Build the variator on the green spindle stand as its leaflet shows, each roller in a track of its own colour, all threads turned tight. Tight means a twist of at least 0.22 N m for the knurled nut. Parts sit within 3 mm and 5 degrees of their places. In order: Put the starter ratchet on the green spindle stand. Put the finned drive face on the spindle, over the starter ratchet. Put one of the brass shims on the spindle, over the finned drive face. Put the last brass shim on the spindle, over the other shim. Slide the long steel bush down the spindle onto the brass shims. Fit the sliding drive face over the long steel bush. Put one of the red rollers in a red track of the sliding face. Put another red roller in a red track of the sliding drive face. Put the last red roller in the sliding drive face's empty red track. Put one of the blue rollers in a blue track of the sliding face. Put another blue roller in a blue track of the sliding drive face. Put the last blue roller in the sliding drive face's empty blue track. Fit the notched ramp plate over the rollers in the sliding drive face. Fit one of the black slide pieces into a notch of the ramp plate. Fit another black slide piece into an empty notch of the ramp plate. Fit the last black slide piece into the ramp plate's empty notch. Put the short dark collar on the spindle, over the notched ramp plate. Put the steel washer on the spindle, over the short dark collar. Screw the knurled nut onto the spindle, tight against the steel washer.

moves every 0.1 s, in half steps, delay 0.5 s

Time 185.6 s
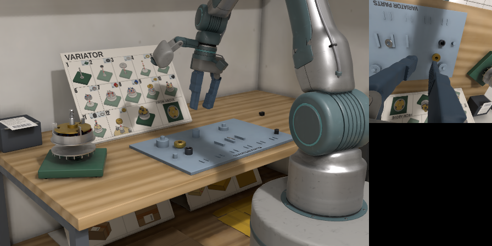C517 R511587569483598492410481461030e555472501

R580518542504586499500
R582518541502586499500
R584518541502586499503
R587520542502586499500
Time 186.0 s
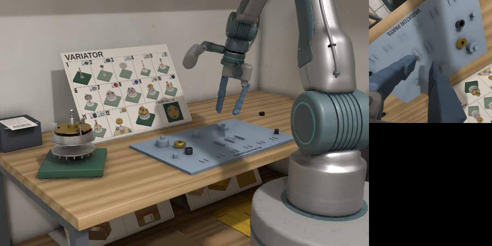C517 R531592580481598504404481522033e563472503

R588522546501586497500
R590522545501582497500
R582524541503572497500
R572524532503560497500
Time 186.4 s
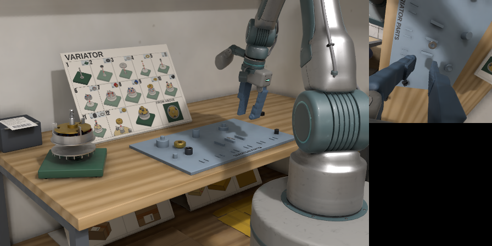C517 R548597589487598515436480575033e568473506

R552524525501542497500
R537524518501526497500
R519514510501514497500
hold
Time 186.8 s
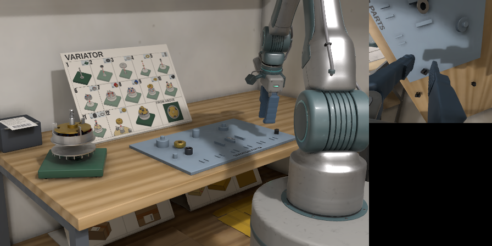C517 R567602599497598519492480598036e572476512

hold
hold
hold
hold
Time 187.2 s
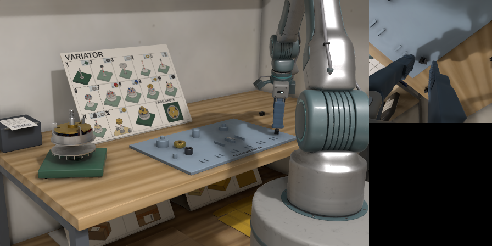C517 R578608604504598520519480596036e575480519

R499498496
R496498495
hold
hold
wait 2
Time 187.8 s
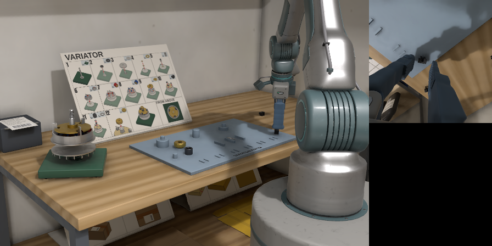C517 R578608604504598520520480596036e575481520

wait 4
R502510495500500500493
R503522492
R502526493
R500520494503498501500
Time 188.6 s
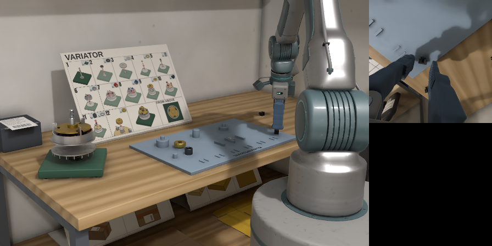C517 R577608604504598520520480596036e575480519

R498510494
hold
R499498498
hold
R501498497500500500483
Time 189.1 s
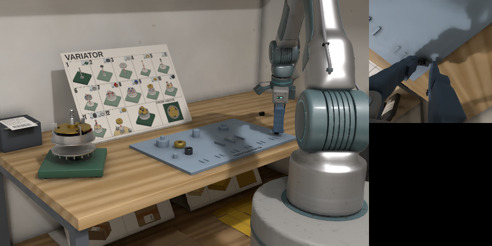C517 R578612603504598520520480596029e575482521

hold
hold
hold
hold
hold
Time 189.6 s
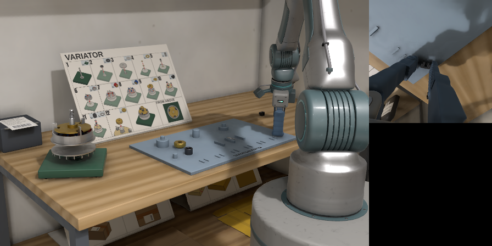C517 R577614603504598521519479596029e575482522

R489476494500500500492
R475456486
R444446472502496499500
R414450460502494499500
R393456451500494500500
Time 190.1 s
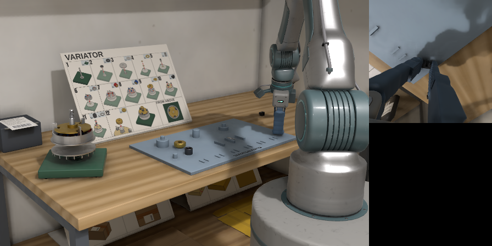C517 R578614603504598520519479596019e575482522

R388460449500494500500
R386466447501494502500
R385468445499492503500
R385468445499492503500
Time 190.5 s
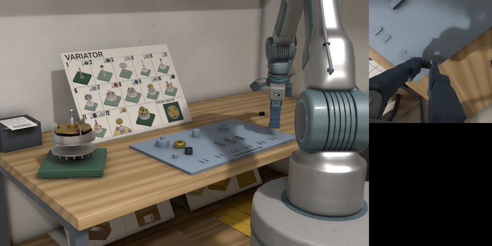C517 R572607600504598521518479596019e573478516

R384468448499492503500
R383470446501492502500
R383470446501492502500
R383470446501494502500
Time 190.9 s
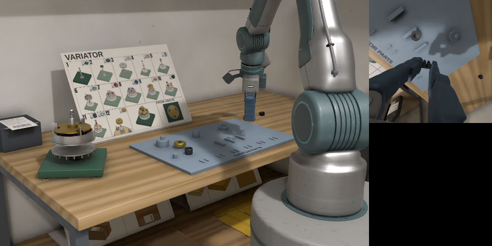C517 R549599590504597523514477596019e564473505

R384470448498494501500
R384468448498492501500
R384470448501492502500
R384470448501492502500
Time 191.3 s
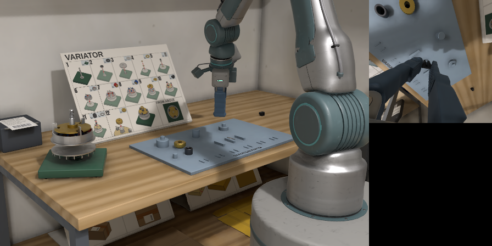C517 R525592579502597523509477597019e557470497

R384470448499492503500
R382470449499492503500
R384470448501494502500
R384470448501494502500
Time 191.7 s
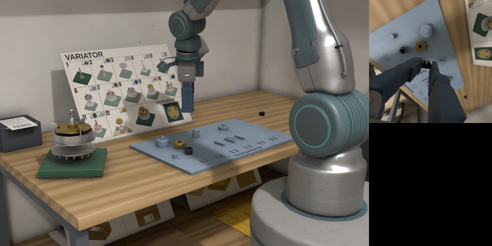C517 R500586568502597524504476597019e550470491

R384468448501492502500
R384470448501492502500
R384472448501492502500
R385478450501492502500
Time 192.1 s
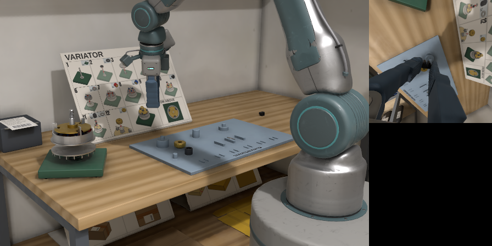C517 R476580557500597524498476597019e541472488

R389486450501492502500
R404500455
R422512464501496502500
R443528475499496503500
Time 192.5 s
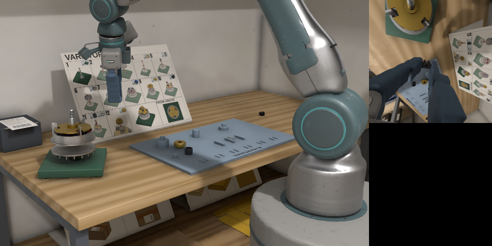C517 R451574545499597526494474596019e530476486

R461542483499496503500
R481548490
R494544496
R502526499
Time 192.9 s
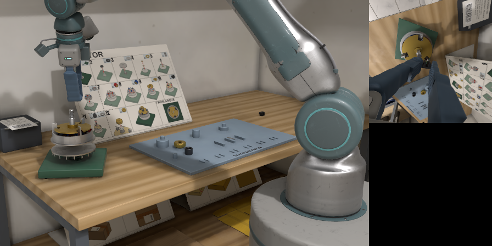C517 R427572535498597526489474596019e516484484

hold
hold
hold
hold
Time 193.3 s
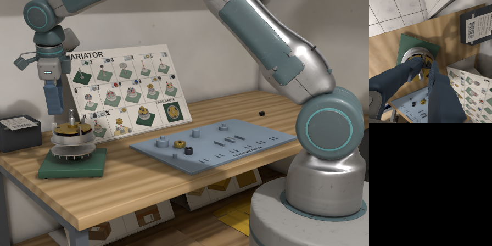C517 R418580530497597526487474596019e508491484

hold
R505498502
hold
R505496502
hold
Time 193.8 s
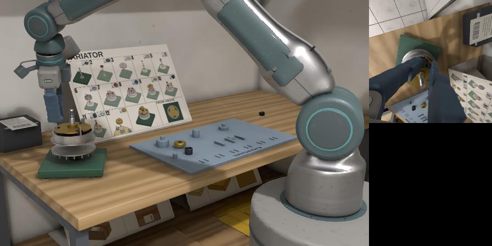C517 R418584530496597526487474596019e507492484

hold
hold
hold
hold
hold
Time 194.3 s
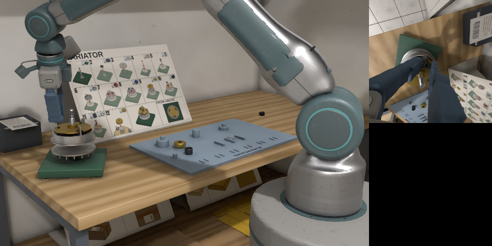C517 R418584531496597526487474596019e507491485

hold
hold
R504498500
R504500500499500498500
hold
hold
R503502501
R504504500
R504504500
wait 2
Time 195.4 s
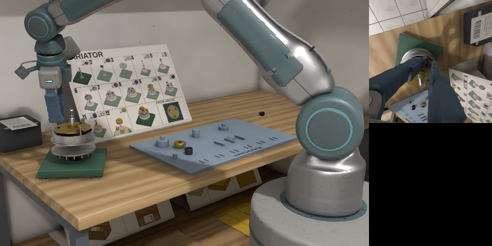C517 R418584531497597525487475596019e507492485

R502504499
R502510499
R502512499
R502510499
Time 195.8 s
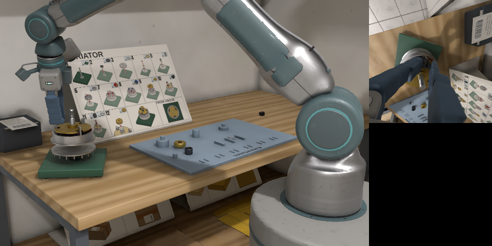C517 R418585531497597525487474596019e506492485

R504508499
R504506499
hold
hold
hold
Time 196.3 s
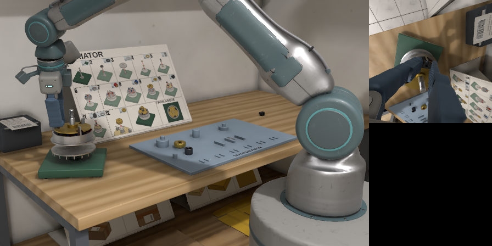C517 R418587531497597525487474596019e506493485

hold
R503494501
R502486499
R504486499
R503492497
